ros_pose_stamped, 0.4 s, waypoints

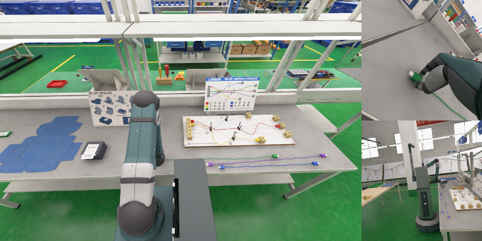R 66 -381 836, -2 1 -100, 0 -100 -1, 6, tips 15 31 124, 16 61 125, 6 44 67. Base. Head -92 46. Camera -62 92 1709, -2 -70 -72, -100 3 0
pose: {position: {x: 0.0659, y: -0.3806, z: 0.8360}, orientation: {x: -1.000, y: -0.001, z: 0.009, w: 0.003}}
gripper: {position: 0.0063}
thumb: {thumb_x: 0.0152, thumb_y: 0.0313, thumb_z: 0.1236}
index: {index_x: 0.0159, index_y: 0.0613, index_z: 0.1254}
middle: {middle_x: 0.0064, middle_y: 0.0441, middle_z: 0.0672}
base: {forward: 0.0000, left: 0.0000, turn_left: 0.000}
head: {pan: -1.600, tilt: 0.798}

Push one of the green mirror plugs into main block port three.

pose: {position: {x: 0.0666, y: -0.3948, z: 0.8847}, orientation: {x: -1.000, y: -0.001, z: 0.008, w: 0.003}}
gripper: {position: 0.0000}
thumb: {thumb_x: 0.0193, thumb_y: 0.0655, thumb_z: 0.1070}
index: {index_x: 0.0225, index_y: 0.0256, index_z: 0.1070}
middle: {middle_x: 0.0064, middle_y: 0.0441, middle_z: 0.0637}
head: {pan: -1.598, tilt: 0.798}
